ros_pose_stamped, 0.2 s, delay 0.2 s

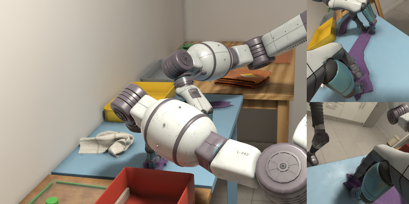R 577 -75 21, 0 0 -100, -51 86 0, 25, tips 21 33 154, 29 78 155, 6 79 155. L 710 117 21, 0 0 -100, 8 100 0, 10, tips 21 -42 153, 30 -71 155, 6 -73 154. Base. Camera 489 1359 645, 16 -93 -33, -99 -14 -6
right_pose: {position: {x: 0.5766, y: -0.0749, z: 0.0208}, orientation: {x: -0.267, y: 0.964, z: 0.001, w: 0.000}}
right_gripper: {position: 0.0251}
right_thumb: {thumb_x: 0.0209, thumb_y: 0.0328, thumb_z: 0.1535}
right_index: {index_x: 0.0294, index_y: 0.0777, index_z: 0.1547}
right_middle: {middle_x: 0.0061, middle_y: 0.0788, middle_z: 0.1545}
left_pose: {position: {x: 0.7097, y: 0.1173, z: 0.0214}, orientation: {x: 0.038, y: 0.999, z: 0.001, w: 0.000}}
left_gripper: {position: 0.0103}
left_thumb: {thumb_x: 0.0209, thumb_y: -0.0415, thumb_z: 0.1534}
left_index: {index_x: 0.0301, index_y: -0.0715, index_z: 0.1549}
left_middle: {middle_x: 0.0058, middle_y: -0.0730, middle_z: 0.1545}
base: {forward: 0.0000, left: 0.0000, turn_left: 0.000}

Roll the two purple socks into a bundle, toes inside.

right_pose: {position: {x: 0.5768, y: -0.0755, z: 0.0159}, orientation: {x: -0.267, y: 0.964, z: 0.001, w: -0.002}}
right_gripper: {position: 0.0092}
right_thumb: {thumb_x: 0.0210, thumb_y: 0.0421, thumb_z: 0.1529}
right_index: {index_x: 0.0294, index_y: 0.0698, index_z: 0.1547}
right_middle: {middle_x: 0.0061, middle_y: 0.0712, middle_z: 0.1543}
left_pose: {position: {x: 0.7104, y: 0.1127, z: 0.0161}, orientation: {x: 0.038, y: 0.999, z: 0.001, w: -0.001}}
left_gripper: {position: 0.0000}
left_thumb: {thumb_x: 0.0218, thumb_y: -0.0484, thumb_z: 0.1531}
left_index: {index_x: 0.0302, index_y: -0.0628, index_z: 0.1546}
left_middle: {middle_x: 0.0058, middle_y: -0.0648, middle_z: 0.1544}
base: {forward: 0.0000, left: 0.0003, turn_left: 0.000}
